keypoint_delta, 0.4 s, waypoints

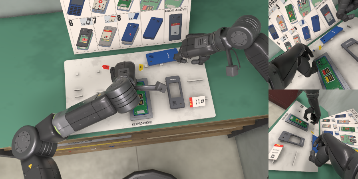R 173 806 347, -1 100 0, -99 -1 13, 5, tips 17 32 106, 18 61 108, 7 43 74, -10 40 66, -21 39 60. L -16 846 296, 6 100 0, 10 0 -99, 8, tips 18 -30 107, 18 -63 108, 7 -43 74, -10 -41 66, -21 -39 60. Base. Camera 892, 0 95 30, 100 1 0

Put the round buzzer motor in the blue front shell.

R452501506505499495496499496t500500500i500500500m500500500r500500500l500500500 L448468506483500499505500487t500500500i500500500m499500499r499500499l500500500 B500500500
